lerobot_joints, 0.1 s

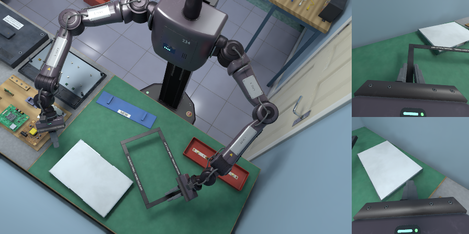R joints 77 51 -96 64 -24 23 -109, 716 -281 85, 58 53 -61, 67 -74 0, 0. L joints 75 59 -97 77 -17 15 -106, 684 277 82, 63 -51 -58, -63 -77 0, 17. Torso joints 753. Base. Camera 909 186 1331, -43 -4 -90, -43 89 17
{"right_j1.pos": 77.2, "right_j2.pos": 51.2, "right_j3.pos": -96.3, "right_j4.pos": 63.8, "right_j5.pos": -23.5, "right_j6.pos": 22.8, "right_j7.pos": -109.0, "right_grip.pos": 0, "left_j1.pos": 75.2, "left_j2.pos": 59.0, "left_j3.pos": -97.1, "left_j4.pos": 77.0, "left_j5.pos": -17.0, "left_j6.pos": 15.2, "left_j7.pos": -105.6, "left_grip.pos": 16, "t1.pos": 752.7, "forward.pos": 0.0, "left.pos": 0.0, "turn_left.pos": 0.0}

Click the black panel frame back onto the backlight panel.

{"right_j1.pos": 77.2, "right_j2.pos": 51.1, "right_j3.pos": -96.3, "right_j4.pos": 63.6, "right_j5.pos": -23.5, "right_j6.pos": 22.9, "right_j7.pos": -109.0, "right_grip.pos": 0, "left_j1.pos": 74.6, "left_j2.pos": 54.3, "left_j3.pos": -95.1, "left_j4.pos": 79.1, "left_j5.pos": -17.1, "left_j6.pos": 3.5, "left_j7.pos": -99.5, "left_grip.pos": 0, "t1.pos": 752.7, "forward.pos": 0.0, "left.pos": 0.0, "turn_left.pos": 0.0}
